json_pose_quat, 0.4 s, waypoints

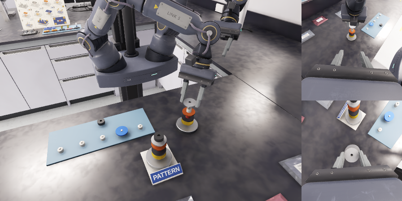R 551 45 127, 22 -30 -93, -80 -60 0, 45. L 416 236 219, 43 -61 -67, -82 -57 0, 53. Base. Camera 961 -252 528, -73 27 -63, 37 93 -3
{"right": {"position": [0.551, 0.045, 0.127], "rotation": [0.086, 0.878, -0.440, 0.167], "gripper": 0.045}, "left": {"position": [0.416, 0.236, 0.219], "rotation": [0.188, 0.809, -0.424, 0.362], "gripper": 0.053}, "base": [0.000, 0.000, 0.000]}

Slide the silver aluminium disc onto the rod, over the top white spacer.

{"right": {"position": [0.551, 0.046, 0.117], "rotation": [0.086, 0.878, -0.440, 0.168], "gripper": 0.036}, "left": {"rotation": [0.187, 0.809, -0.424, 0.361]}}
